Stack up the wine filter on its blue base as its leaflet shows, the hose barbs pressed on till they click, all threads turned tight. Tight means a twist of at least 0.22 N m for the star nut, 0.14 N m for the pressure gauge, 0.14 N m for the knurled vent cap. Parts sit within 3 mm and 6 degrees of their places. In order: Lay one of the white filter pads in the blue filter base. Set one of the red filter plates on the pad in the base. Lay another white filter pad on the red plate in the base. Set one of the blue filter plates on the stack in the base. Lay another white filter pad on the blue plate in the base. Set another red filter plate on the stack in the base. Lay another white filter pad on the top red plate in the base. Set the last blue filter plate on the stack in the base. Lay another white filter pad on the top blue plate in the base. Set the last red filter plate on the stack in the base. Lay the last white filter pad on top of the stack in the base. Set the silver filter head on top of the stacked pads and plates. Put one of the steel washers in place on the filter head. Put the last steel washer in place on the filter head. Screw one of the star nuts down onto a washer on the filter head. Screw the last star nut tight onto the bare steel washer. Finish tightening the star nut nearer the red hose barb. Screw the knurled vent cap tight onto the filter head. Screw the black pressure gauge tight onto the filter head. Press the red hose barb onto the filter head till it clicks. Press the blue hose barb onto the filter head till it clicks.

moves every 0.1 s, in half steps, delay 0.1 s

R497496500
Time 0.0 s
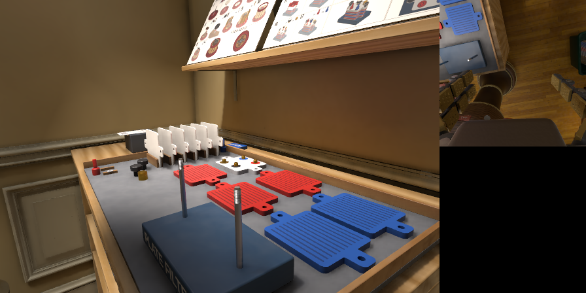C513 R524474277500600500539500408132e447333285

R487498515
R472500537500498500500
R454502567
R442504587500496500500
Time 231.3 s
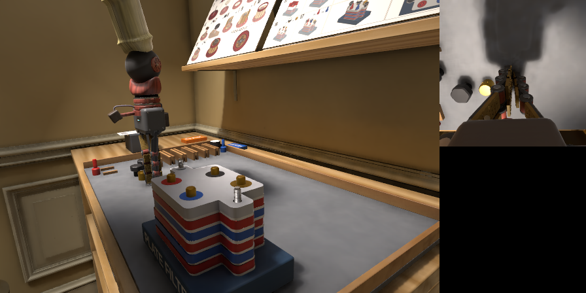C513 R457556414500600500554500416003e437392373

R489498485500516500500
R488498484500516500500
R486498485500514500500
R488498487500514500500
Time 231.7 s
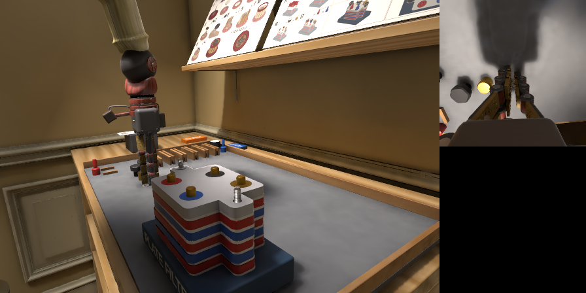C513 R455556412500600500544500410004e436391372

R487498488500512500500
R487498488500512500500
R485498487500510500500
R485498487500510500500
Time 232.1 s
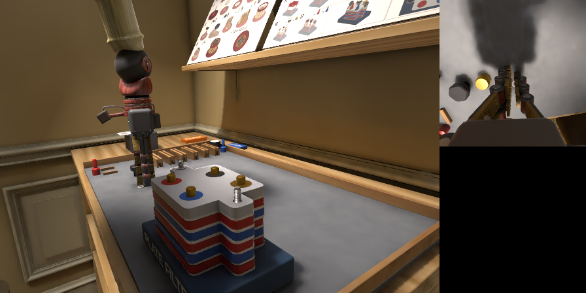C513 R453556410500600500535500406004e434390372

R487498488500510500500
R485498490500510500500
R485498490500508500500
R485498490500506500500
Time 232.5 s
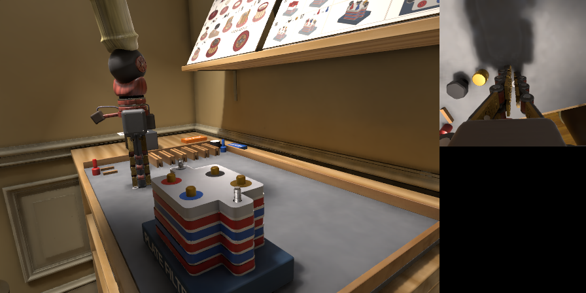C513 R450556408500600500529500404004e433389372

R485498490500506500500
R485498490500508500500
R485498490500508500500
R485498490499506501500
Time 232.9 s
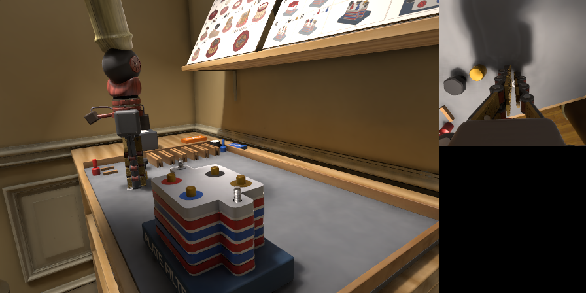C513 R447556407500600500523500403004e431388372

R484498488499504501500
R484496491500504500500
R482498490500506500500
R485498492500506500500
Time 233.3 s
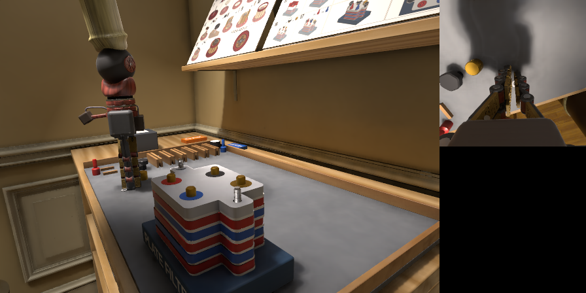C513 R444556405500600500520500402004e430388372

R485496492500506500500
R484496491500504500500
R484496491500504500500
R487498491500504500500
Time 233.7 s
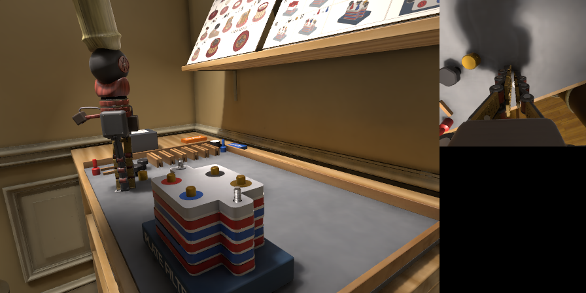C513 R441556404500600500516500401004e428387372

R485496492500504500500
R484496491500504500500
R484498494500504500500
R484498494500504500500
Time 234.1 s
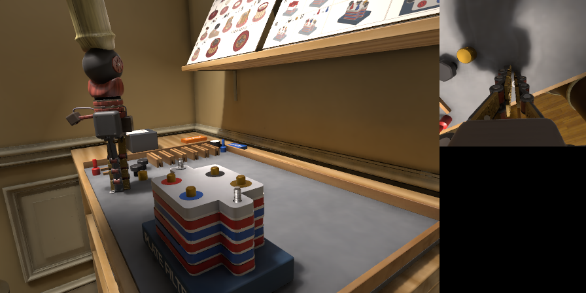C513 R438556403500600500514500401004e427387372

R485496492500504500500
R484496491500504500500
R483498493500504500500
R483498493500504500500
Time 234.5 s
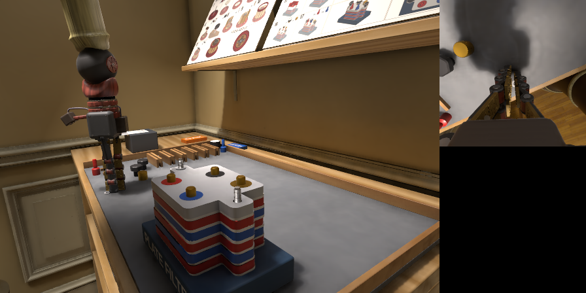C513 R435556402500600500511500401004e425387372

R485496492500504500500
R485496492501504501500
R485498492
R490498494500502500500
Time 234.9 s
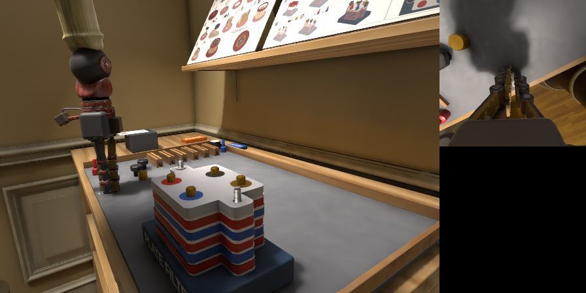C513 R432556401500600500508500400004e422386372

hold
hold
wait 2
R496496499
R493496496
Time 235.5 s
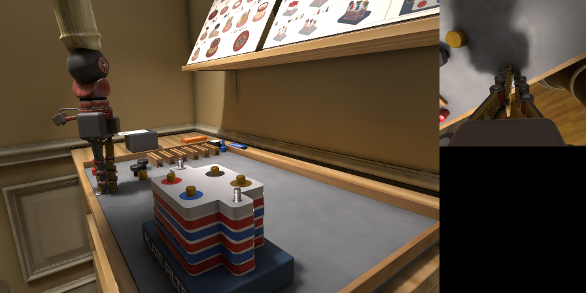C513 R431556401500600499507499400004e422386372

hold
hold
R501488499
R504478498500498500516
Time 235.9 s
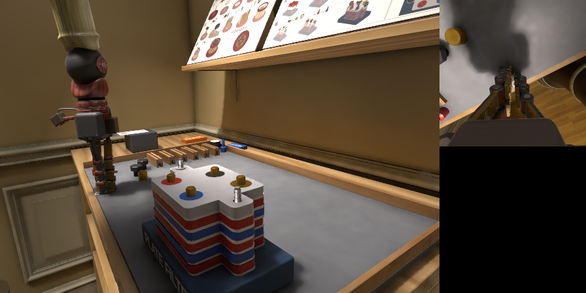C513 R430556400500600500507500400004e421386372

R503466500499486499500
R498462496493468496500
R494466498486438495500
R493474496478414494500
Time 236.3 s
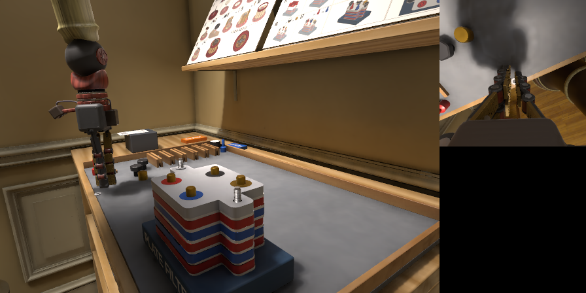C513 R431550400501600498518498402010e420381371

R491482495471402496500
R490486494469400499500
R490490494468400503500
R490494491466402508500
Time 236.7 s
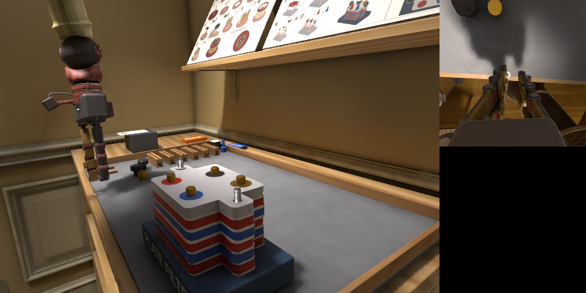C513 R429546400511598481579480442020e413382376

R488500492462404512500
R488504495461406517500
R491508495460410518500
R491508495462416519500
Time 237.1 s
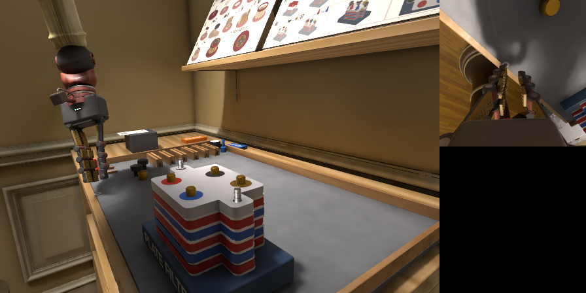C513 R427547399519593468598481502020e408386381

R493508493468436517500
R497506495478456513500
R500502497489476506500
hold
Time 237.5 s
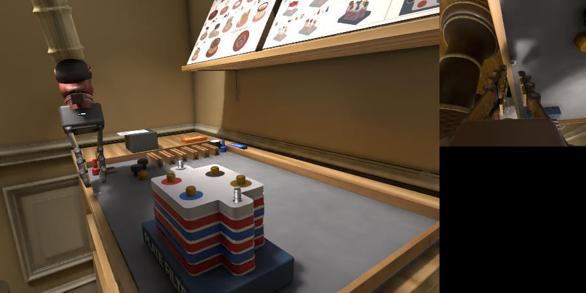C513 R426549399526587457586500551020e404393386

hold
hold
R498512496
R500526497
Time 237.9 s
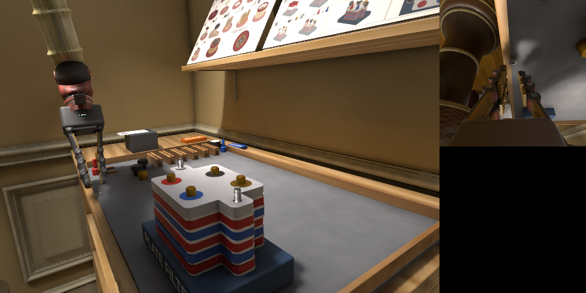C513 R426549399526587457585500553020e404393386

R500526497
R499514499
R498508496
R498506496
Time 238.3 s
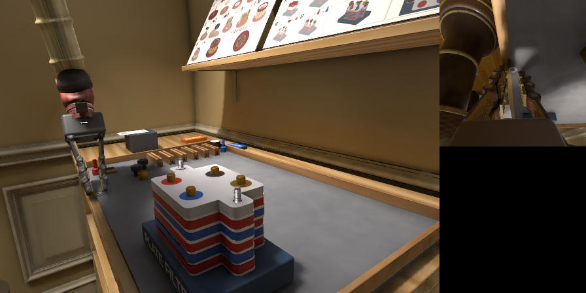C513 R426554399526587457585500552020e404397388

hold
hold
hold
R500502497500500500492
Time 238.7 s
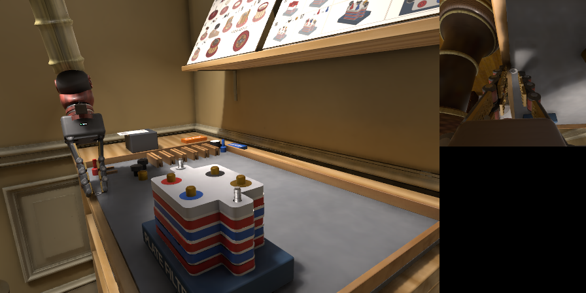C513 R426555399527586457585500552020e404398388

hold
hold
hold
hold
hold
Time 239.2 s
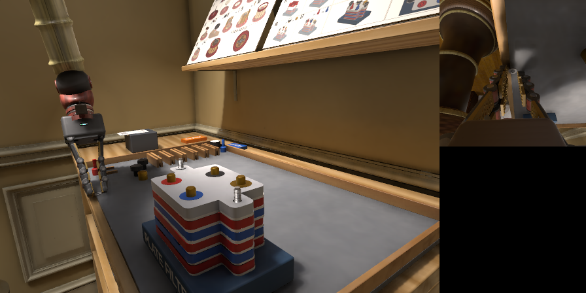C513 R426555399527586458585499552016e404398388

hold
hold
R497496497
R497488497
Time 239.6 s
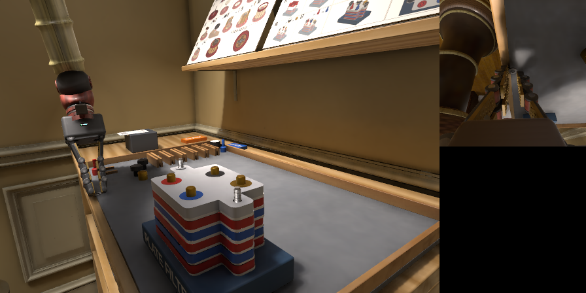C513 R426555399527586457585499552014e404398388

R497482497
R498478496
R500480497
hold
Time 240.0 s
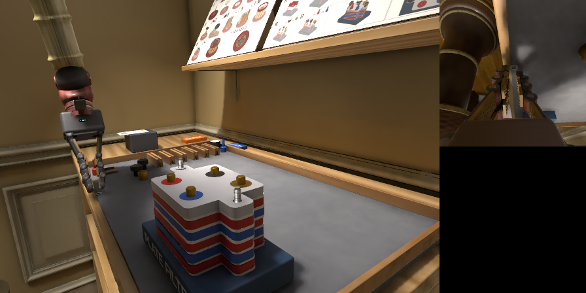C513 R426552399527587458585500553012e404396387

hold
hold
R500490497500500500508
R500482497
R501484499
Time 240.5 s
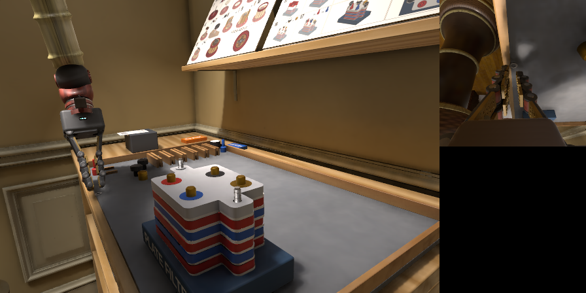C513 R426551399526587457585500552012e404395387

hold
hold
hold
hold
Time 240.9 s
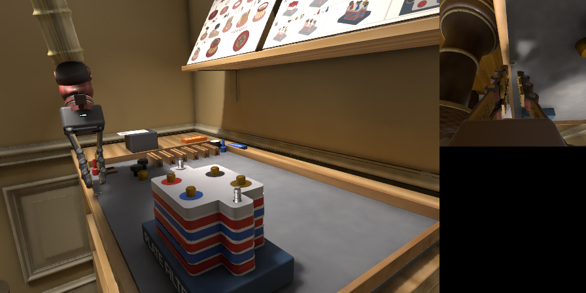C513 R426550399526587457585500552019e404393386

hold
R500496497
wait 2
R499512499
R499526499
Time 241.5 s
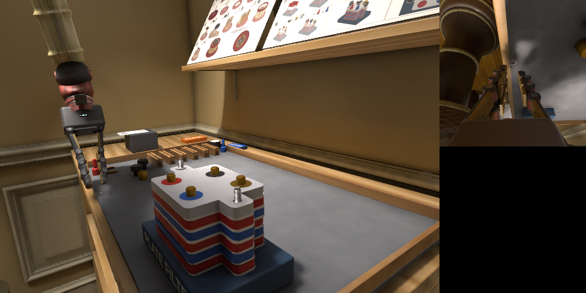C513 R426550399526587458585500552020e404394387

R500524497
R500514497
R499506499
R498506496
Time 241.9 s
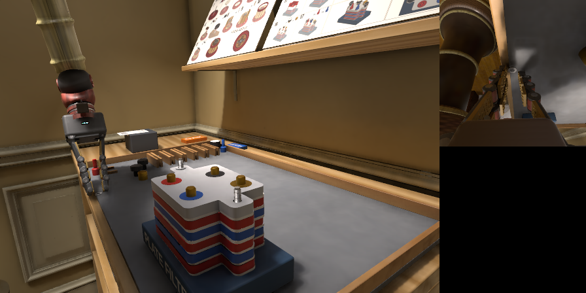C513 R426555399526586457585500552020e404398388

hold
hold
R500502497500500500492
hold
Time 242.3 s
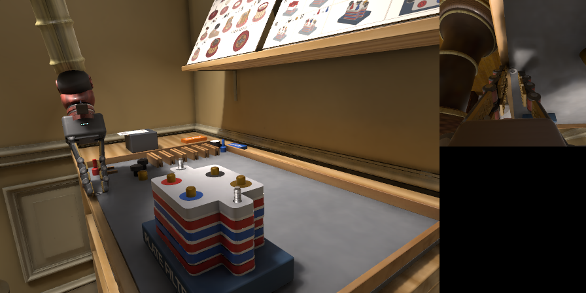C513 R426555399527586457585500552020e404398388

hold
hold
hold
hold
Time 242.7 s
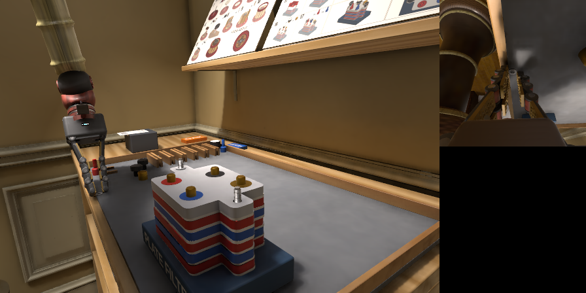C513 R427555399527586457585499552014e404398388

R497500495
R497492495
R498484496
R500478497
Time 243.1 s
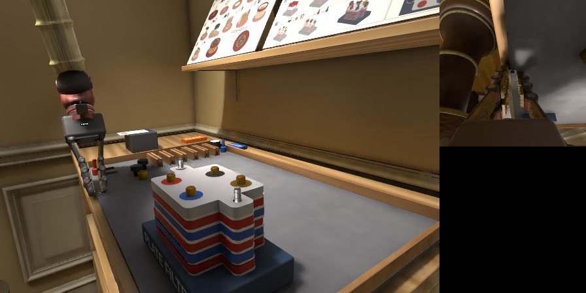C513 R426554399527586457585500552014e404398388

R500478497
R500484497
hold
hold
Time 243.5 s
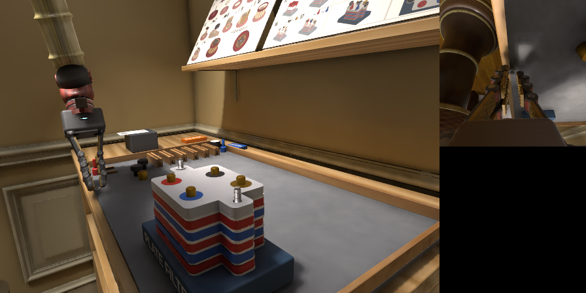C513 R426551399527587458585500552014e404395387

hold
R512478484501508501500
R527460470504514501500
R545440455506522502500
R555434444504526501500
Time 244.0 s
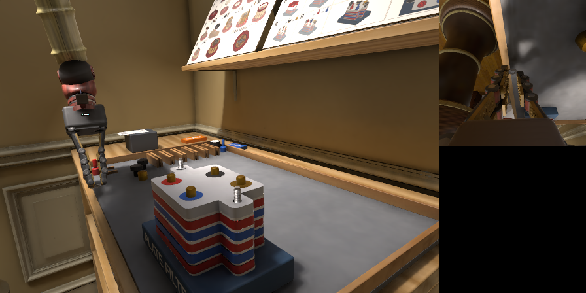C513 R429548397524587457588499548014e407391385

R563432438504528501500
R565438435504526501500
R568444432503526500500
R571448429500524500500
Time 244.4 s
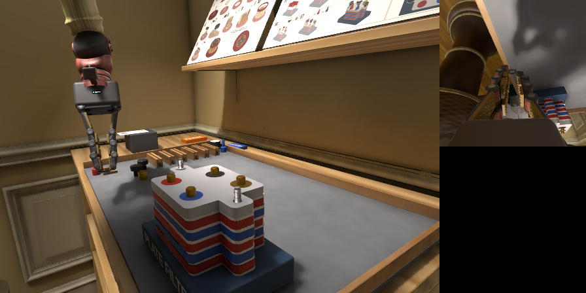C513 R443534383514590458596499529014e423374372

R572452428500524500500
R574456429500524500500
R575460427500524500500
R576464426500522500500
